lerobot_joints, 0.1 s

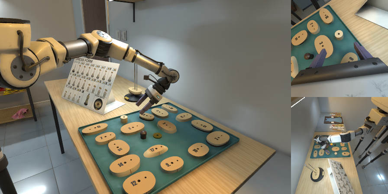R joints -36 98 120 73 -114 -108 -7, 703 108 79, -65 26 -71, 38 92 -1, 88. Torso joints 676. Base. Camera 280 -532 447, 54 76 -37, 82 -57 2
{"j1.pos": -36.1, "j2.pos": 97.7, "j3.pos": 120.4, "j4.pos": 72.9, "j5.pos": -114.0, "j6.pos": -107.9, "j7.pos": -7.4, "grip.pos": 80, "t1.pos": 676.4, "forward.pos": 0.0, "left.pos": 0.0, "turn_left.pos": 0.0}

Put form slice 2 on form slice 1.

{"j1.pos": -35.3, "j2.pos": 94.8, "j3.pos": 120.4, "j4.pos": 70.3, "j5.pos": -122.1, "j6.pos": -108.8, "j7.pos": -19.0, "grip.pos": 80, "t1.pos": 677.1, "forward.pos": -0.3, "left.pos": 0.0, "turn_left.pos": 0.0}
